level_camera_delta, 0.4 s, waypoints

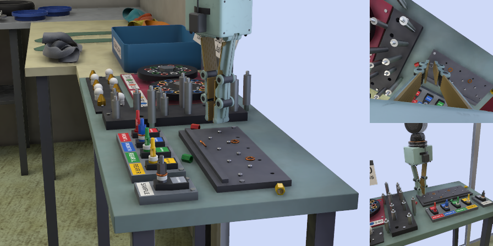R 67 352 1232, 0 100 1, 57 0 -82, 15. Camera 1208, 0 29 96, 100 0 0

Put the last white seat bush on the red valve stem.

R377448465500503500497
